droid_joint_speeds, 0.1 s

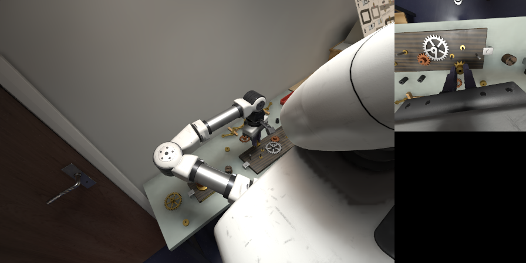R joints -34 103 80 131 73 89 76, 533 -192 96, -1 0 -100, -11 99 0, 16. Torso joints 508. Base. Camera 148 202 746, 68 -26 -68, -56 -79 -26

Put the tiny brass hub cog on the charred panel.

[0.16, -0.05, 0.19, -0.01, 0.16, -0.10, -0.11, 1.00, 0.000, 0.000, 0.000, 0.00]
